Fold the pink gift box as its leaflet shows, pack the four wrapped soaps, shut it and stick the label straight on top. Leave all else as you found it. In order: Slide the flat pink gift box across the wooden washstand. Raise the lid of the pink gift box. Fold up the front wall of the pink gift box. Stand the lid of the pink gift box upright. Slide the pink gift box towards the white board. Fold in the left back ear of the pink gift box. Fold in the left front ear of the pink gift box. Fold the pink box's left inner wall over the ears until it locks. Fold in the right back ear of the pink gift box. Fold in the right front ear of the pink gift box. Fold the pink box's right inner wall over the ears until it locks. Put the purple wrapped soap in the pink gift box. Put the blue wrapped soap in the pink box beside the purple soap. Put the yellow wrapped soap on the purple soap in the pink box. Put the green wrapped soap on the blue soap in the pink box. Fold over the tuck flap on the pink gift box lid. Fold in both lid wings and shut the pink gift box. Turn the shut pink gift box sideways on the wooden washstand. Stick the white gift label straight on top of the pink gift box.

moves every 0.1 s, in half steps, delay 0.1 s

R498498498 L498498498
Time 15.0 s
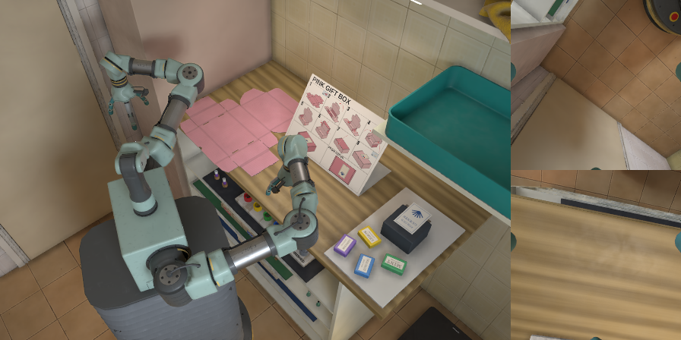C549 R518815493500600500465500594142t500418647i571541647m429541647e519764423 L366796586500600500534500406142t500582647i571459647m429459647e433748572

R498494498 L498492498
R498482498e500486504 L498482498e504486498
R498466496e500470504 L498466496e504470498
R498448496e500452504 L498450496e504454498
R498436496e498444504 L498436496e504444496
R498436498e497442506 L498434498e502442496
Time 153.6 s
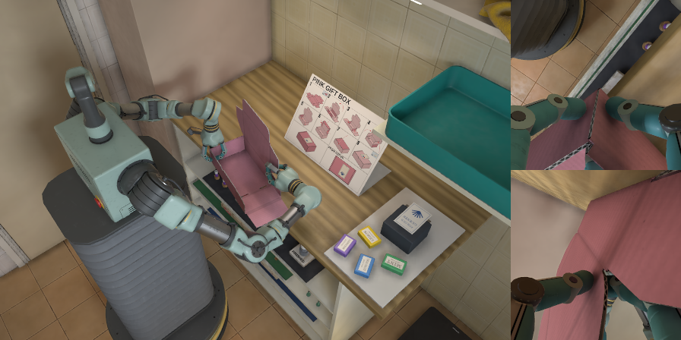C549 R499824534442520579418491443000t500490644i503504642m492504644e481810439 L444840564495600492473507596016t500518644i514490643m489492642e384799594

L490496503493504491500t500486494i485512491m510507495
L490496499492504495500t500486494i485514490m511508494
L490496497494504495500t500485493i483516489m513509492
L490498497497502494500t500484492i483518487m514509491
L490498497499500492500i483518486m515509490
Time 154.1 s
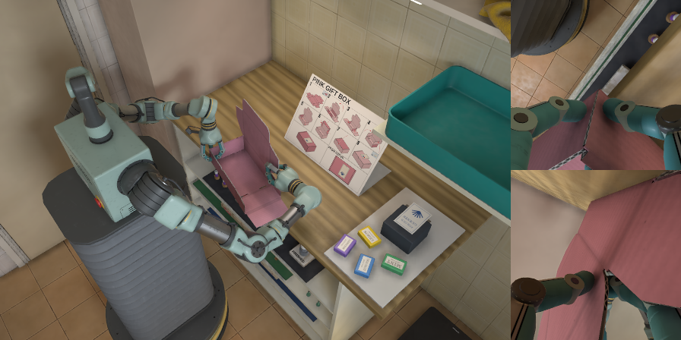C549 R499824534442520579418491443000t500491644i503504642m492504644e481810439 L443840564500599487477513596013t500515644i512489644m490494643e380802593

Ri484488487 L490498499t500483491i482519485
L494498501500500498500
L496498502i483520485
hold
hold
L498502500502500500500
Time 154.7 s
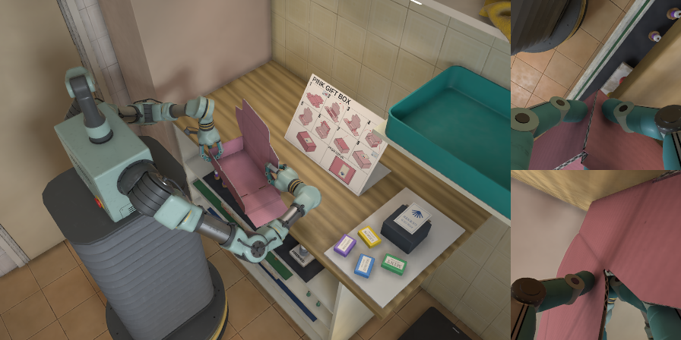C549 R499824534442520579418491443000t500491644i503504642m492505644e481810439 L442840564502599487478514597011t500515644i512490644m491493642e377804593

L498506500506500503500t500483490i484521485m513509491
L500512500510500505500
L500518500513500507500
L502520502511500507500i484521485m512508492
Rt500517489 L502522502512500505500
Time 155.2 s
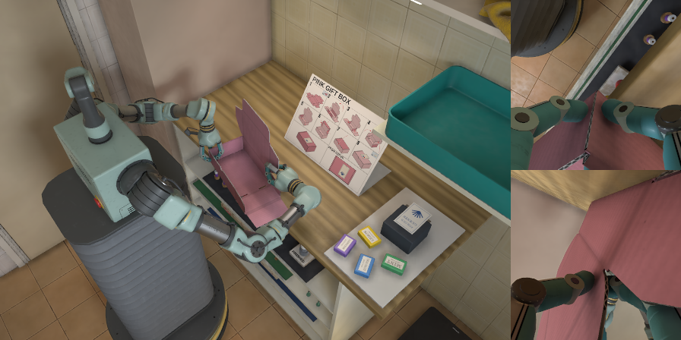C549 R499824534442520579418491443000t500490645i503504642m492504644e481810439 L442840564500600492478508597010t500514643i512491643m492494642e379802593

L500522502t500485492i481513488m515510489
hold
L500520502
hold
hold
R500500500500500500500
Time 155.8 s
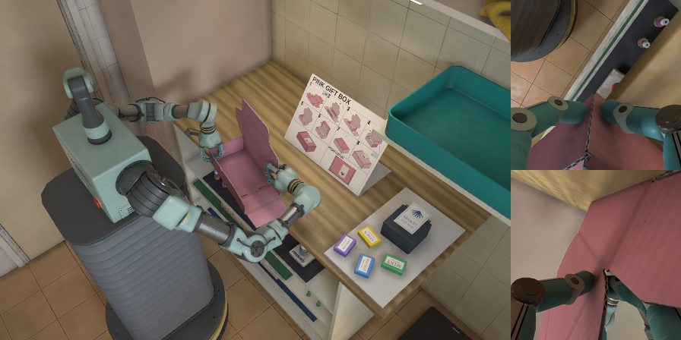C549 R499824534443520579418491443000t500491644i503504642m493504644e481810439 L442841564499600495478504597010t500513643i512489642m494493641e381801593

hold
hold
R500500500
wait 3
Ri485488486m520487483
Rt500512493i490491491m514491489
Rt500504498i498497497m503497497 L500518502498498498500
Rt500499500i503500500m497500500 L500518502494498495500
Rt500498500i504501500m496501500 L498516500491498491500
Rt500497499i505501500m495501500 L498514500489500487500
R500498502t500496500i507502501m494502501 L498514500487500485500
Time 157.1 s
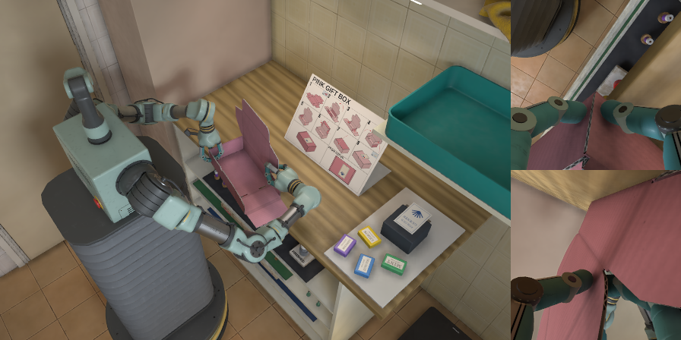C549 R499824534443520579418491443004t500488645i505505642m490506644e481810439 L442841564501600492478508597010t500513642i512489642m494493641e379803593

R502498496t500490501i512505503m490505502 L496512500488500483500
R508498481498500500500t500492502i511505504 L496510500488498483500
R516500459t500494501i508504503 L494506499488498483500
R528500438t500497501 L496506500487498487500e468536475
R535496425i502501501m500501501 L496506500489500489500
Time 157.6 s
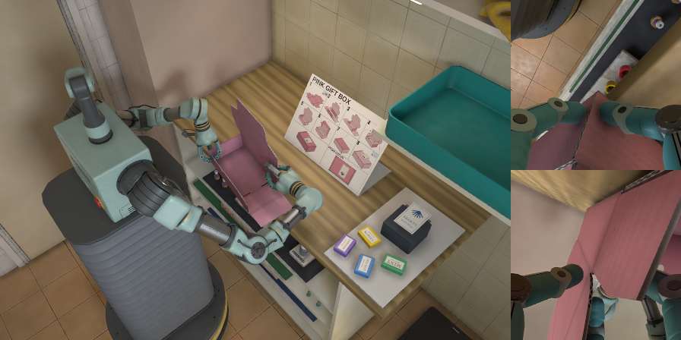C549 R501824530443521579418491443029t500478646i519511645m479511646e482810437 L442841564514597483479520596010t500512642i511488643m494492642e371809590

R540494417
R534492413t500504501i498498501m503499501
R505486408498500500500t500504500i497498501m505498500
R471482409494502501500t500505500i496498500m505497500
R438478434484510502500t500506500i495498500m505497500 Lt500488495i482516487m514513488
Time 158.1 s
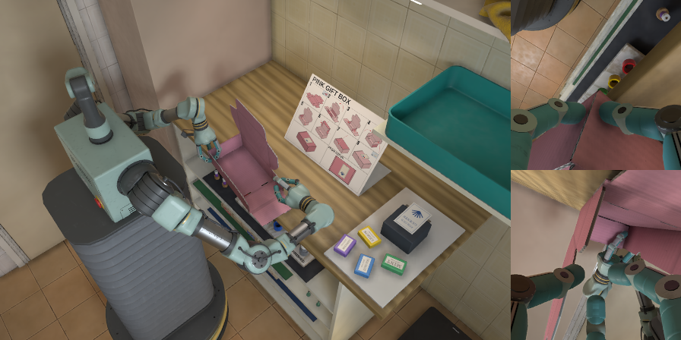C549 R507823512443522579418490443024t500481647i518510647m482510647e484806427 L442841564518596480480524595010t500512641i511488643m494492642e368812588

R423478469474518504500i495497500m505497500
R417478508466524503500t500505500i496497500m505497500
R422478537461526504500t500506500i495497500m505497500e489480451
R432480558461526504500t500506500i495497500m505497500
R443482571463524505500t500505500i495497500m506497500
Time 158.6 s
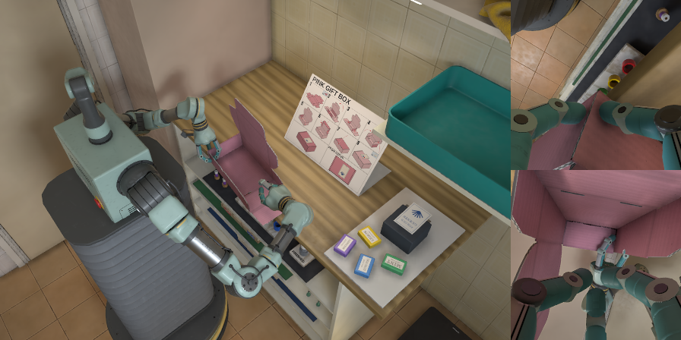C549 R494820508452536580412479457010t500488647i512507647m489507647e476804407 L442841564518596480480524595010t500512642i511488643m493492642e368812588

R448482579463524505500t500506500i495497500m506497500
R450484584463526505500i495497499m505497499
R452482586463526505500t500504498i494497497m506496497
R452484586463526505500t500506497i493496496m507495496
R454484586463526505500m507495496
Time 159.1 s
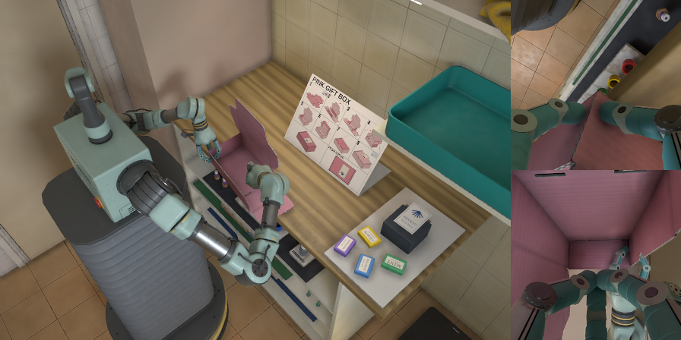C549 R482818524465556575407468481000t500493648i507504648m493504648e484800414 L442841564518596480480524595010t500512642i511488643m493492642e368812588

R455490590466524503500e538494624
R458498600476518502500e522506633
R459508613e501520635 Lm515512487
R462516623e485526631
R462518625t500505497m507496496e476524628
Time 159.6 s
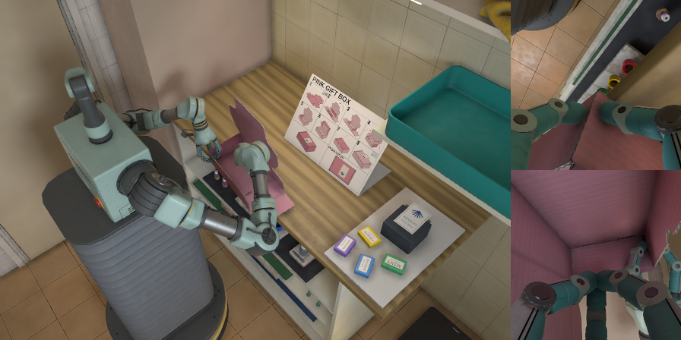C549 R473818546475571566406465502000t500494647i507504647m494504648e490800439 L442841564518596480480524595010t500512642i511488643m493492642e368812588

R458522623e468522624
R455522616e463520615
R454524598e461518597
R463518577e465512575
R476512544t500504498i494497497
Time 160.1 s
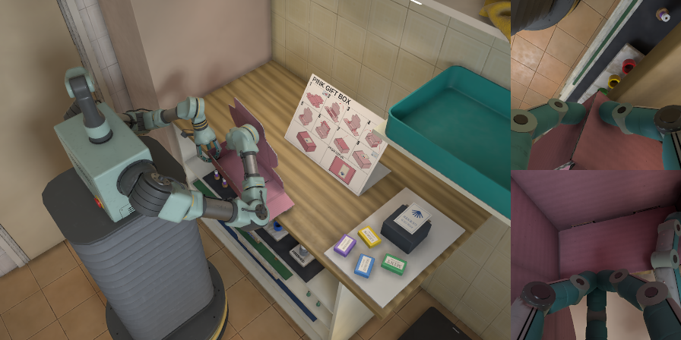C549 R464823571475571565406465502000t500494647i507504647m494504648e483805464 L442841564518596480480524595010t500512642i511488643m493492642e368812588

R488504519
Rm506496496
hold
hold
hold
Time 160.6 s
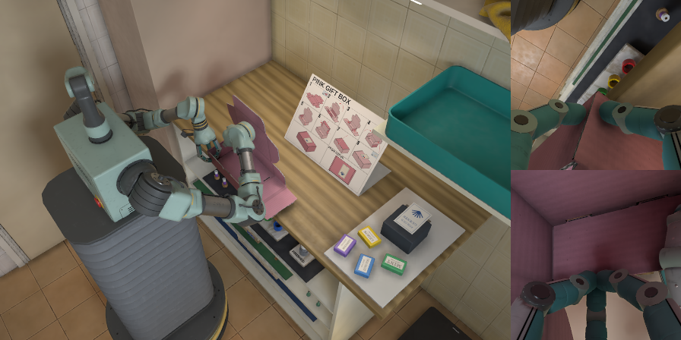C549 R461824575475571566406465502000t500493647i507504647m494504647e480805470 L442841564518596480480524595010t500512642i510487643m493493642e368812588

Rm506497497
Li483518487m516511487
Ri495497497
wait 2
R502496500500498500500 L502504498500500504500
R504496504500496500500 L504504500499502508500
R507496509502494500500 L510504505499504514500
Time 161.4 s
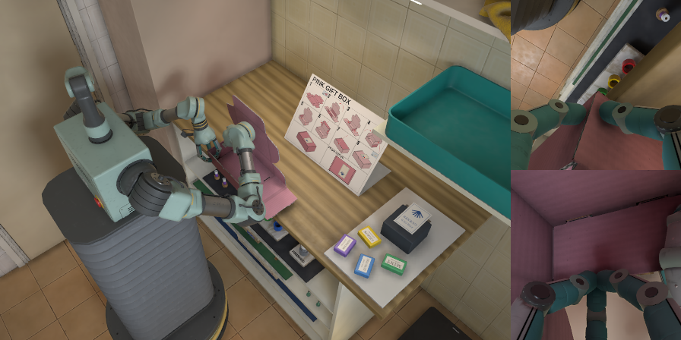C549 R461824575475571566406465502000t500493647i507504647m494504648e480805470 L442841564518596480480524595009t500512642i510488643m493493642e368812588

R509496513502492500500 L511504507498506516500
R511496513502492500500i495498497 L511504509498504516500
R511496513500492500500 L509504507499504514500
R509496511500492500500
R507496509500494500500
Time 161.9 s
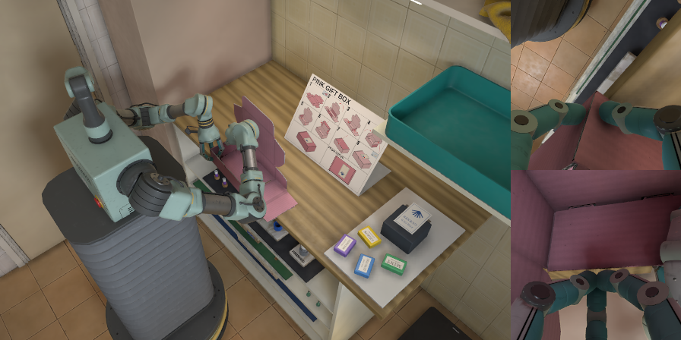C549 R463824577471571565407465497000t500493647i507504647m494505648e481804472 L443841566508597478480523595009t500512642i510487643m493492642e374807591

Rt500503498 L500504500t499489495i484519487
R500496502500498500500
hold
hold
hold
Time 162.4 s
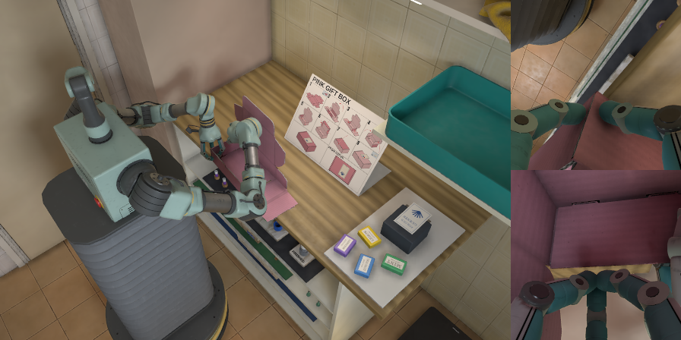C549 R464823579469571564407465494000t500493647i507504647m494504648e482802474 L444841566506597478481523595009t500512642i510488643m493492642e375806591

R498504502500498500500
R496508504500496500500
R496516504
R496520502
R498524500m505497497
R498530498t500510494i485492491m515492490
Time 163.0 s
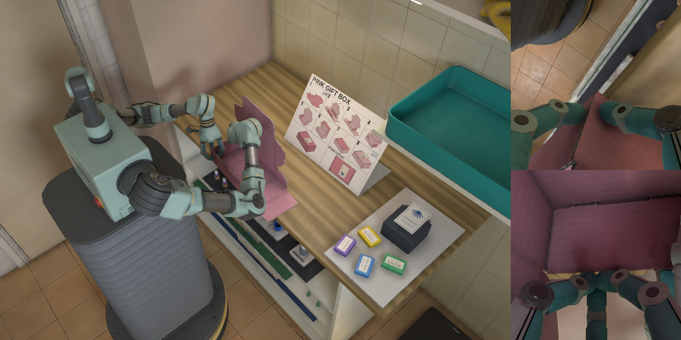C549 R464825579468570563407465492000t500494646i507505647m494505648e481803474 L444841566506597478481523595009t500512642i510488643m493493642e375806591

R498534498t500517489i476486482m524486481
R498538498t500520487i473483477m528482476
R496536498m528482476
Ri474481478
Lt499488495i485520487m517509487
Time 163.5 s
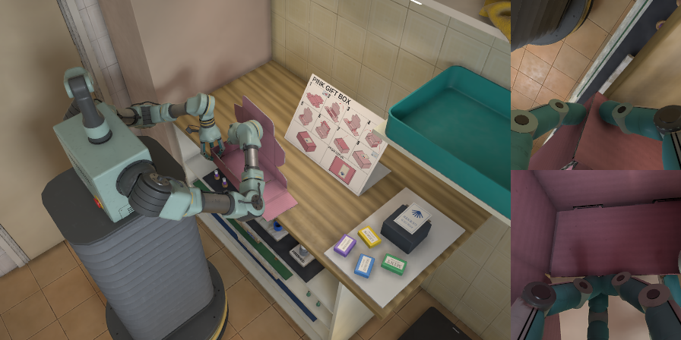C549 R464826580468569565407465492000t500498643i504507646m494506647e480804474 L444841566506597478481522596009t500512642i510488643m493493642e375806591

Lt499488495
Rt500518489 Lt499488495
Rm529480476 Lt499488494
R494538495 Lt499488494
R494542495 Lt499488494
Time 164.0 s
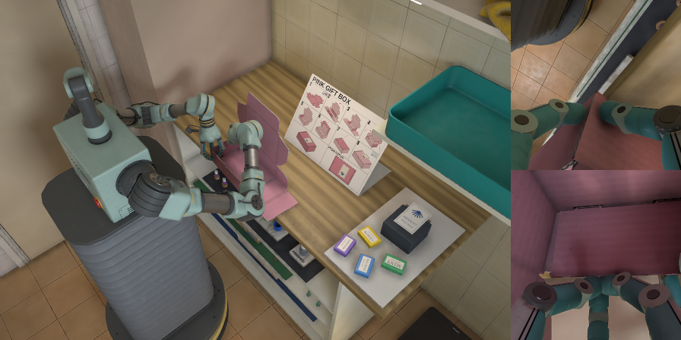C549 R464826580468569565407465492000t500499644i504507646m494506647e480804474 L444841566506597478480522595009t500512643i510488643m494493642e375806591

R492546495m529480475 Lt499489494
R492548495 Lt499489494
R492548495 Lt499489494
Lt499488495
Lt499488495i485520487
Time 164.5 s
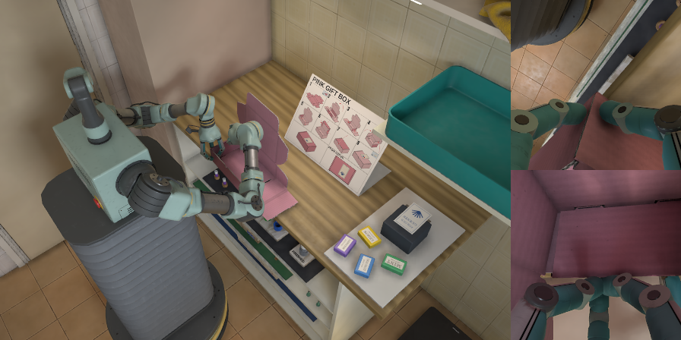C549 R465826580468568566407465492000t500500643i504509646m494507648e480804474 L444841566506597478480522595009t500512642i510488643m494493641e375806591

Lt499488495m515509488
Lt499488494
R493550493 Lt499488494
R495554491 Lt499488494
R499560490 Lt499488494i486521487
R499562490 Lt499488494
Lt499488494
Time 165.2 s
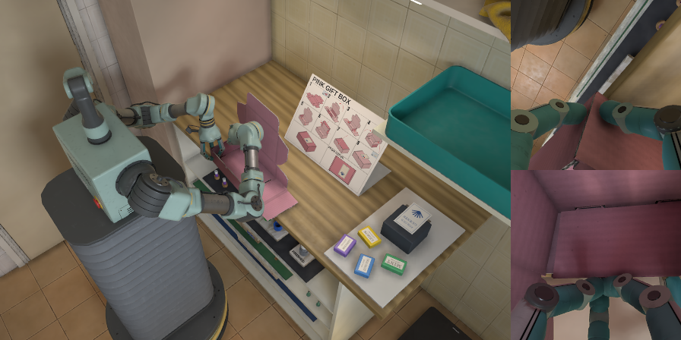C549 R465826580468568566407464491000t500501643i504510646m494507648e480804474 L444841566506597478480522595009t500512642i510488643m495493641e375806591

R495560491 Lt499488494m515510488
Lt499488494
Rt500514491 Lt499488494
R493558491 Lt499488494
R493548491 Lt499488494
R493538489 Lt499488494
R491522489 Lt499488494
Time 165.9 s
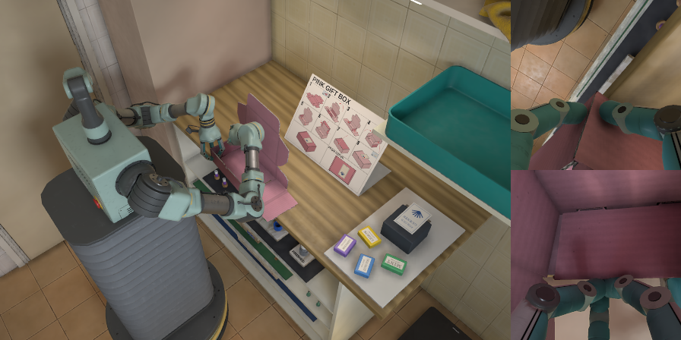C549 R465827580468568566407464491000t500502642i503511646m494508648e480804474 L444841566506597478480522595008t500512642i511489643m495493641e376806591

R491506489i475477477 Lt499488495
R491490491494498499500 Lt499488495
R495476485t500516489e508492499 Lt498488495
R516466457 Lt498488494i485521486
R537458425t500518488 Lt498488494m514511488
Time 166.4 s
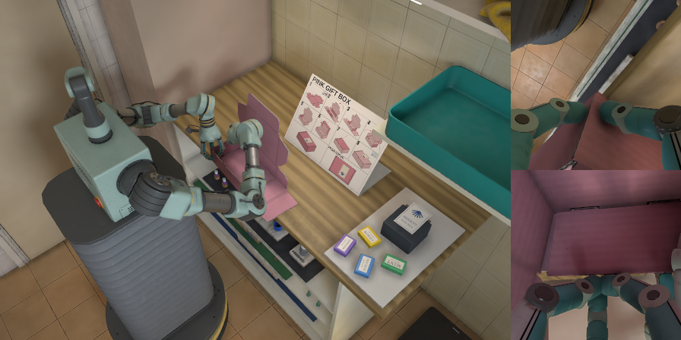C549 R464825578468571563407464492000t500499644i504508646m494506648e481803474 L444841566506597478480523595008t500512642i511489643m495492641e375806592

R550464394 Lt498488494i485520486
R551468382i474481478 Lt498488494
R548474378t500509493i483486485m521486483 Lt498488494
R546478380t500492500i500496496m502497494e525484386 Lt498488494
R545482382504498500500t500486501i513504500m488505498e513490383 Lt498488494
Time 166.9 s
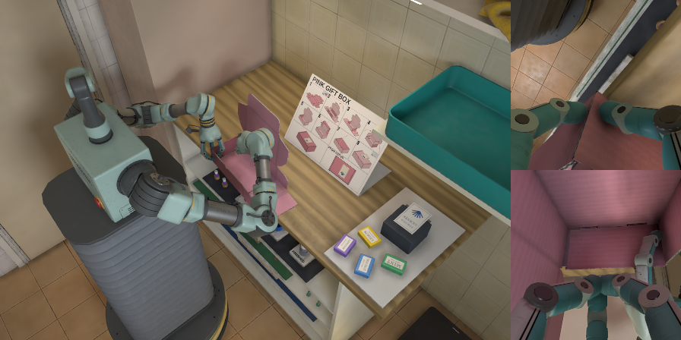C549 R474818559468570563407465492000t500498644i504508646m493505648e490799455 L444841566506597478480523595008t500512642i511489643m495493641e375806592

R549486386510498499500t500481502i515506501m487508499 Lt498488494
R556494393522498500500t500484502i513505502 Lt498488494
R562500401534496499500t500492501m494504501 Lt498488494
R567504406542496500500 Lt498488494
R569506410544496498500e445530402 Lt498488494m514511488
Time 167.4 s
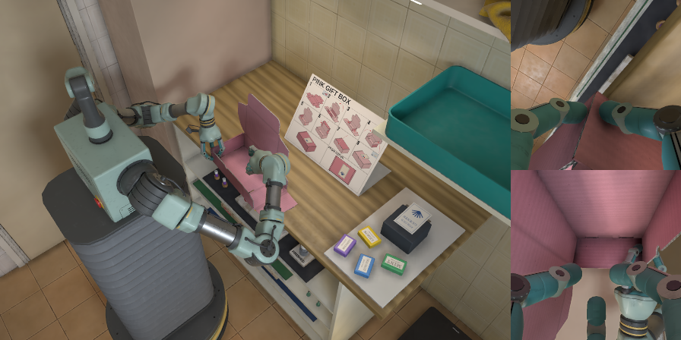C549 R486816534467561572407466486029t500477646i519512647m481512646e490799429 L444841566506597478480522595008t500512642i511489643m495493641e375806592

R568508414544496498500 Lt498488494
R568510422546496498500 Lt498488494
R578514443546496498500 Lt498488494
R590520466544496498500 Lt498488494i484519486
R592526505538496498500 Lt498488494
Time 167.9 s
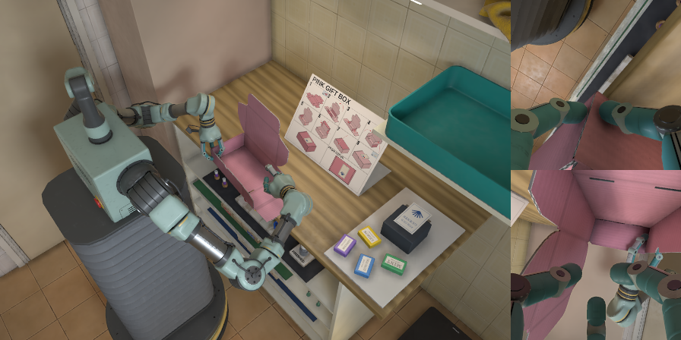C549 R502817518464534587408473473030t500477646i520512647m480512646e479805412 L444841566506597478480522595008t500512642i511489643m495493641e375806592

R579528538528496499500 Lt498488494
R533520575518498498500 Lt498488494
R487510597508498497500 Lt498488494
R447500609 Lt498488494
R434494604501500494500t500503500i498498500m502498500 Lt498488494
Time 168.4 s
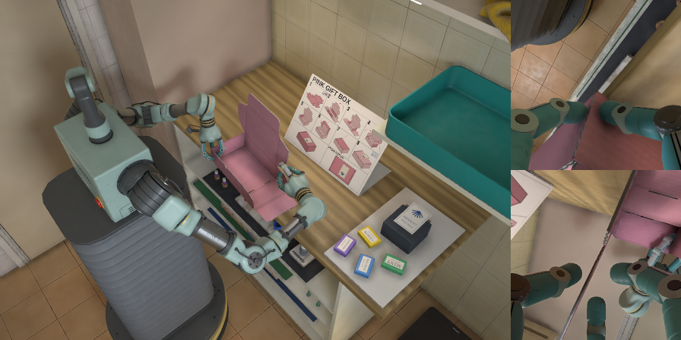C549 R512821530462518591408479466030t500477646i520512647m480512646e480810430 L444841566506597478480522595008t500512642i511489643m495493641e375806592

R445494573503496490500t500505498i493496497m506496497 Lt498488494m513512488
R464498537505492486500t500502500i497498500m502498500 Lt498488494
R485498509505488486500t500501499i497499499m502499499 Lt498488494
R494498499503486488500t500507497i492495496m508495496 Lt498488494
R498498498501486492500t500514494i483490490m517490491 Lt498488494
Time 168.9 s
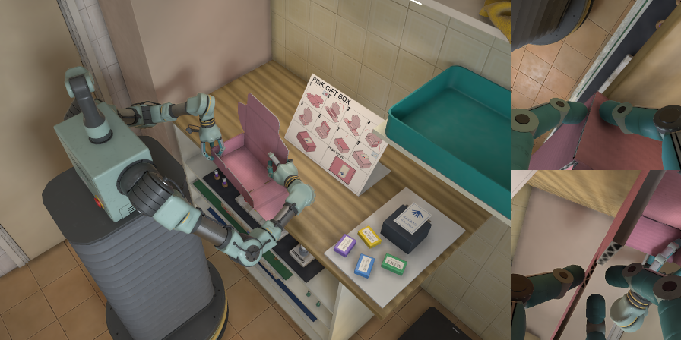C549 R503821541459519589409487461022t500480646i515509646m484509645e477814438 L444841566506597478480522595008t500512642i511489643m494493641e375806592

R500498498501488494500t500514493i483490489m517490490 Lt498488494i484519487
R500498498500490496500t500512494i486492491m514492491 Lt498488494i484518487
R500498498500492498500t500512493i487492490m513492490 Lt498488494
R500498500500492498500t500514493i485491490m515491490 Lt498488494
R500498500 Lt498488494
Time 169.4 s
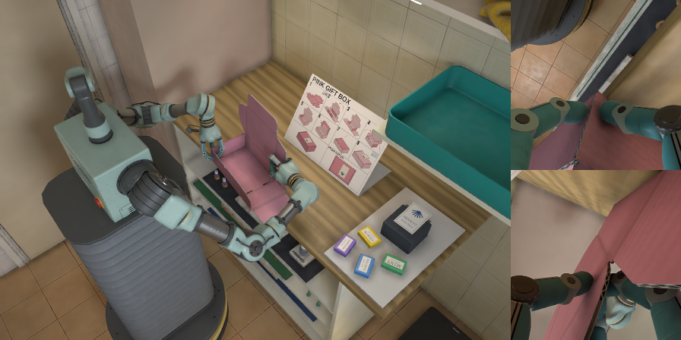C549 R503821541453520586412490454000t500489642i506504640m494504640e480812441 L444841566506597478481522595008t500512642i511489643m495493641e375806592

Lt498488494
Rt500514493i484490489m516491489 Lt498487494m513511489
R498500500 Lt498487494
R498504500t500515492i484490488m516490488 Lt498487494
R498508500i483490488m517490488 Lt498487494
R498508500 Lt498487494m513512489
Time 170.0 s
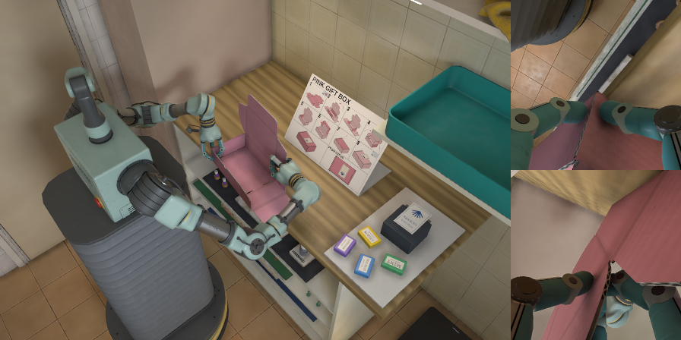C549 R504821541451520585413491452000t500490643i505504642m494504641e481811442 L444841566506597478481522596008t500512643i511489643m495493641e375806592

R496506502t500516491 Lt498487494
R496504502i483489487 Lt498487493i484517487
Lt498487493
Lt498487494
Rm518489487 Lt498487494
Lt498490495i486516489m510511491
Lt499492497i490514492m507509494
Lt499495498i493512494m504507496
Lt499496499i495511496m503506497
Lt499497499i496510496m502505497
Lt499498500i497509497m501505498
Lt499498500i497508497
Lt499498500i497506498m500504499
Lt499498500i497505498
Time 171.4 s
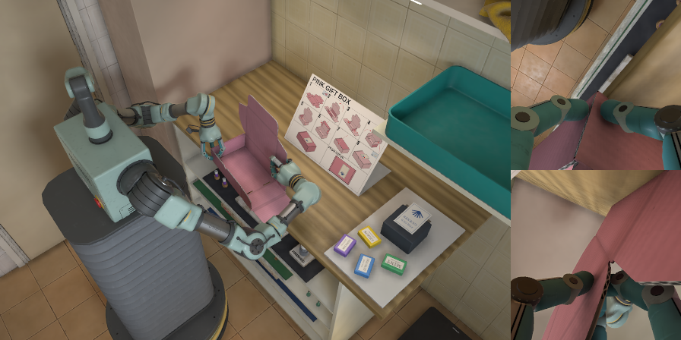C549 R504822540451520585413491452000t500490643i505504642m494504642e480811443 L444841566506597478481523595010t500513643i513492644m493493642e375806591

R496508500 Lt499498500i497504498
R496512498 Lt499498500
R492512495 Lt499498500i497503499
R489512493 Lt499499500i497502499m500505499
R485510493 Lt499499500
R483510490 Lt499499499
R485510493496498500500 Lt499499499i497502498
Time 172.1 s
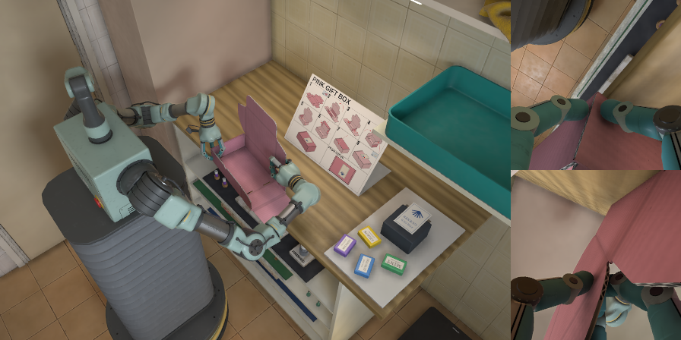C549 R503822540451519585413491452000t500490644i504503642m493504642e480812442 L444841566506597478481523595010t500513644i513491644m493492642e375806591

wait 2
Lt499498500i497500499
hold
Lt499496499i494502498m502507498
Lt499490495i485507492m509511492
L500504500500500502500t499486492i480510488m514514488
L500506498506500505500t499486492
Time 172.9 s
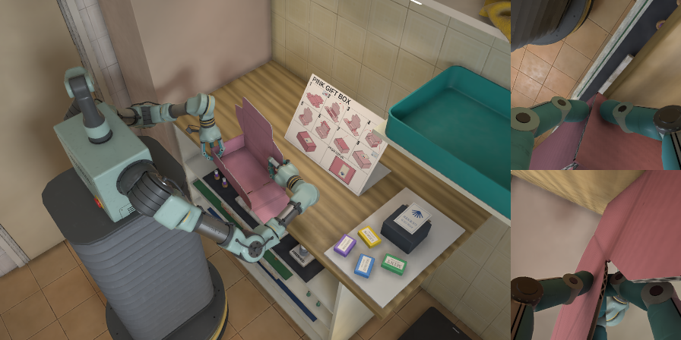C549 R502822539451519585413491452000t500490644i504503642m494504642e479812441 L444841566506597478481523595008t500513643i511491643m493493642e375806591

L500510498511500509500t499485492i480510487m515515487
L500516496521498512500t499485493m515515488
L500522496525498514500t499485493i480509488
L500526496525500514500i481514487m515512489
L500530496521500514500
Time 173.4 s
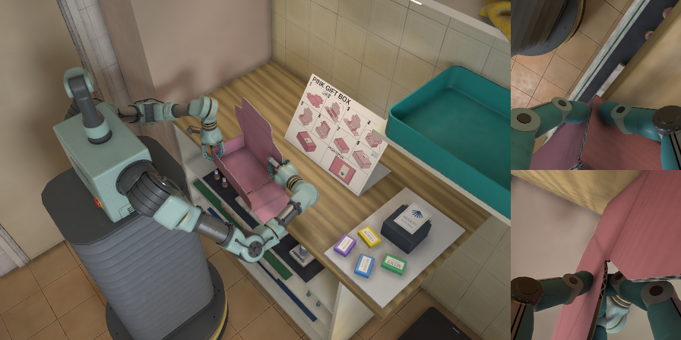C549 R502822539451520585413492452000t500490644i504503642m494504642e479812441 L444841566500599489479511597007t500512643i510491642m494493641e379803593

R498512500 L500530498513500511500
hold
L498528500
hold
hold
R498510500 L498524500496500500500
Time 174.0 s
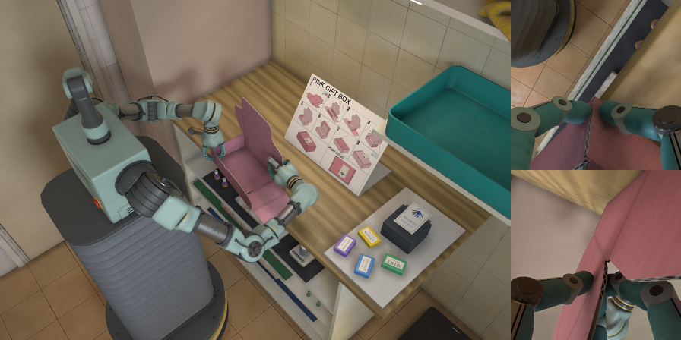C549 R502822539451520585413492452000t500490644i504503642m494504642e479812441 L444842566495600496479503598006t500512643i511492642m495493640e384799593

R498508500 L496520500490500495500e477534484
R498506500 L496516502483500490500
R498504500t500512493i487492490m514492490 L496510502477498488500
Rt500504498i495497497m505497497 L496506500477500488500
Rt500499500i501500500m499500500 L496504500481500490500
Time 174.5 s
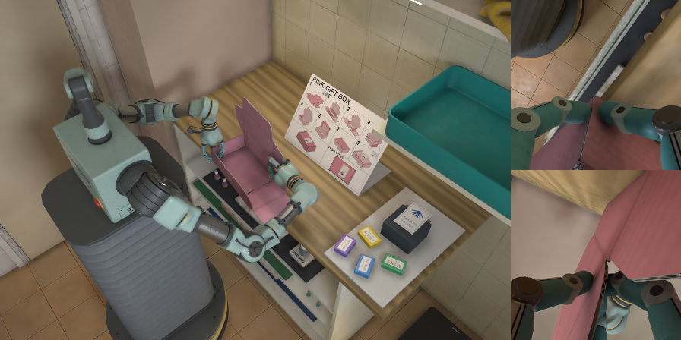C549 R502822539451520585413491452000t500490644i505503642m494504642e480812441 L444841566500599488480511597006t500512643i510492642m495493641e380803593

Rt500498500i501501500m498501500 L496504498487500493500
Rt500497500i503501500m497502500
Rt500497500i503502500m497502500
R498498496t500492501i509505502m493504502
R508496483t500490502i510506503m492504503
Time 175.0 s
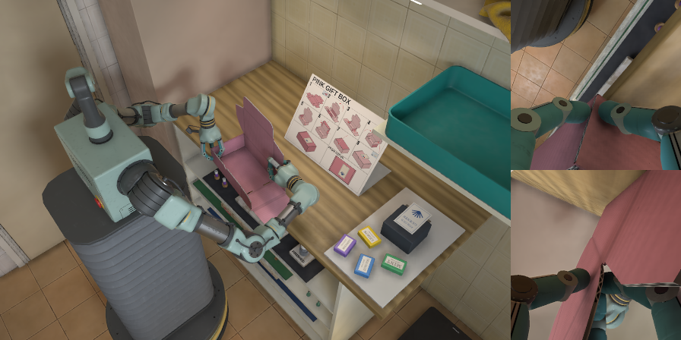C549 R502823539451521585413491452007t500485644i508505642m490506643e479812440 L444841566505598479480521596007t500511643i510492643m494492642e376806592

R517496465t500490502i509505503m492504503
R532496443t500496501i506503502
R541496428t500501500m497502501
R546496418t500502500i502501501m498501501
R540494415t500503501i498499501m502499501
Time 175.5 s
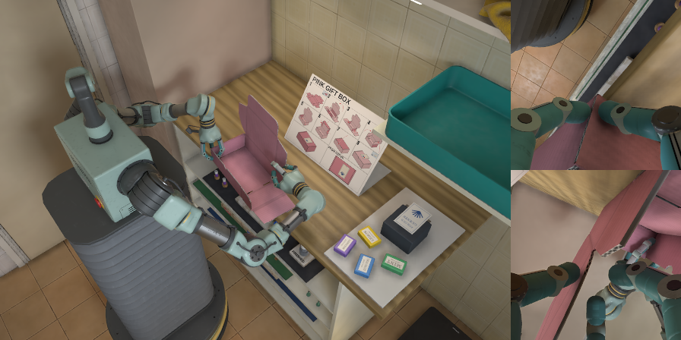C549 R507823529451521585413491452029t500476646i519511646m481511646e481810436 L443841566505598479480521596007t500511643i510492643m494492642e375806592

R511490409498502500500t500504501i497498501m503498501e503482430
R475486407494504501500t500505500i496498500m504497500
R438482430482508502500t500506500i495497500m505497500
R417478466469512505500t500506500i495497500m505497500
R413476510459516506500t500505500i496497500m505497500
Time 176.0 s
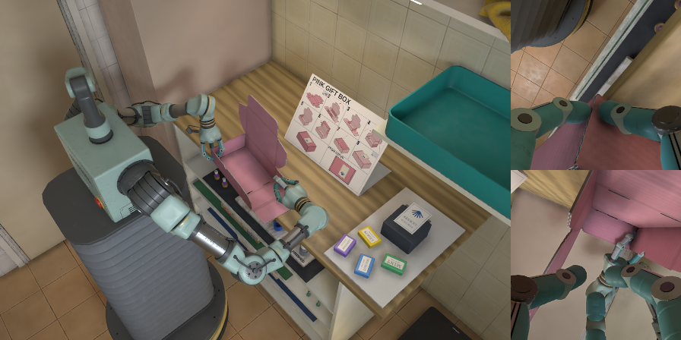C549 R508821513453523585412489454020t500482647i515509647m485509647e480807419 L443841566505598480480521596007t500511643i510492643m494492642e375806592

R418478542457518506500t500506500i495497500m505497500
R427480569457518506500t500506500i495497500m505497500
R436482584457518506500t500506500i495497500m505497500 Lm515513487
R441480593457520506500t500506499i495497499m506497499
R445482595455520506500t500502499i498499499m503499499
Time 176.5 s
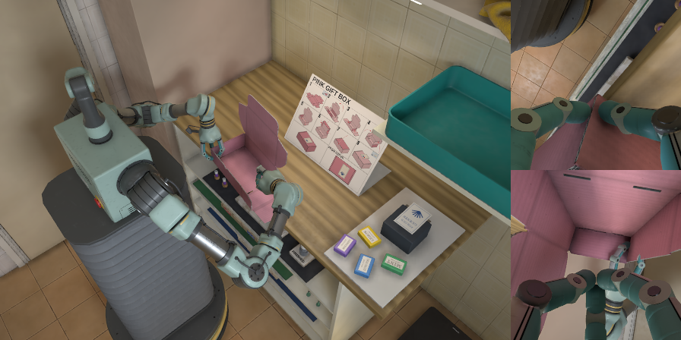C549 R490818522462550578408472474002t500492647i508504647m492504647e481803412 L443841566505598480480521596007t500512643i510492643m494492642e375806592

R445484595455520506500t500507496i490495494m510494494
R449486598457520506500t500504498i494497497m506496497
R448494606470514503500
R451504616484508502500m505497497e505510637
R450514624t500504498
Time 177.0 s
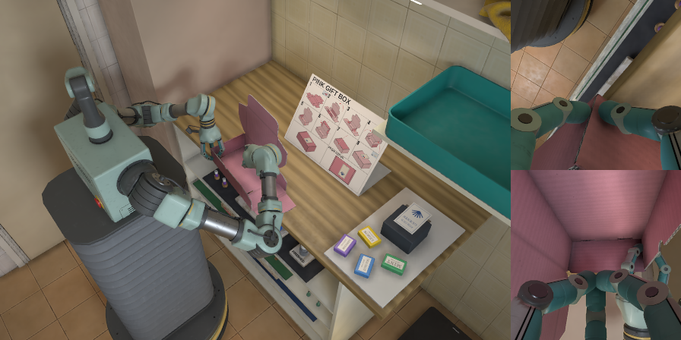C549 R479816543470570565407465495000t500492647i507504647m494504647e492797435 L443841566505598479480521596007t500511643i510492643m494492642e376806592

R452518626
R450520626
R446524619
R448522604
R454520582e458516582
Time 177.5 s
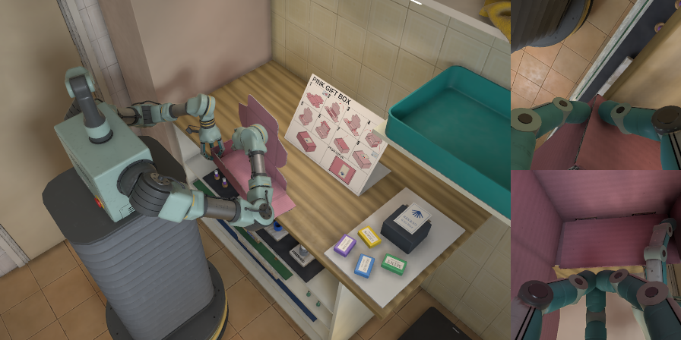C549 R468821569470571564407464495000t500493647i507504647m494504647e487801462 L443841566505598479480521596007t500511643i510492643m494492642e376806592

R471510549
R484504523
Lt500487493m516513487
hold
hold
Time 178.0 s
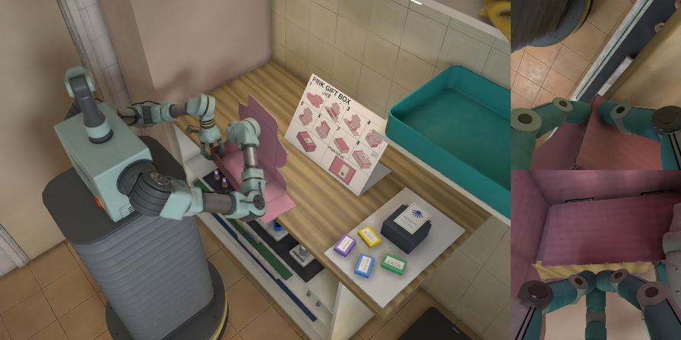C549 R463823578470571564407464496000t500493647i507504647m494504647e482803473 L443841566505598479480521596007t500511643i510492643m494492642e376806592

R502500498510500503500
R506504499517500508500
R508508499531500513500
R508510499535500515500
R508516497529500513500
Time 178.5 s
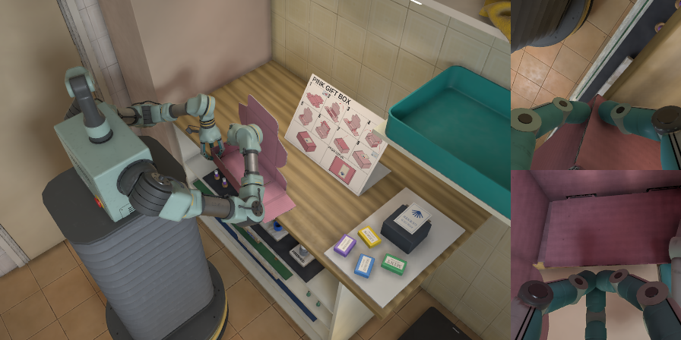C549 R464824579467561572409460491000t500493647i507504647m494504647e480807470 L443841566505598479480521596007t500511643i510492643m494492642e375806592

R507522493
R507528493
R507538493t500507497i491494495m510494494
R507540493t500514492i481488486m520488486
Rt500519487i474482477m528482476
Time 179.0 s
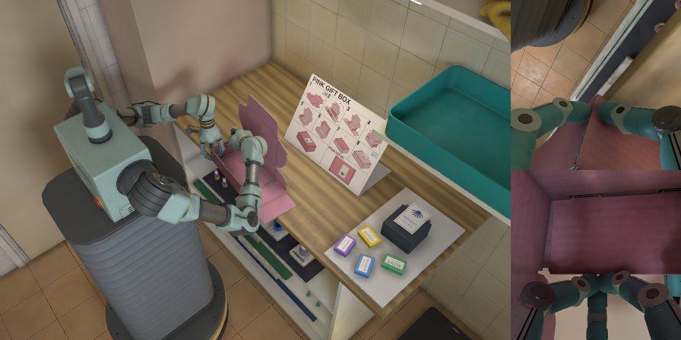C549 R465826579464550578411457486000t500497645i505507647m494506647e475812465 L443841566505598479480521596007t500511643i510492643m494492642e376806592

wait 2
Rt500516489
Lt499490495i485512489m514512489
Lt499495498i490509494m508509493
Lt499498500i494506497m504506496
L498500498500498500500t499500501i497505499m502504498
L498494498500496500500t499501501i499503499m500503499
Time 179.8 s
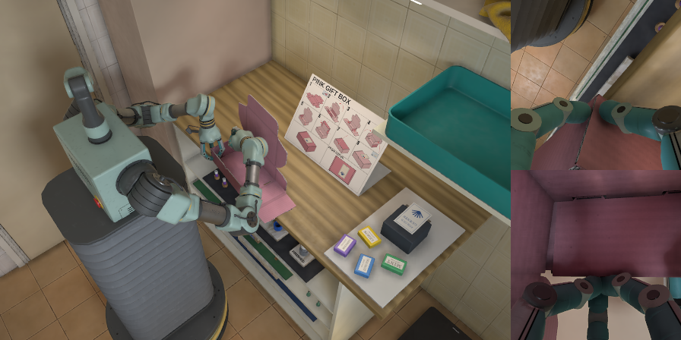C549 R466826579464550579411457486000t500499644i504508646m494506647e475813465 L443841566505598479480521596008t500512643i510492643m493492642e376806592

L498486498502494498500t499501501i501502500m499502500
L500478498502492496500t500501501i503501501m499501500
L500470498503490494500t500501500i504499501m498501500
L500470500503490494500i501499501m499501500
L500472500502492496500t500499500m500501500e499492508
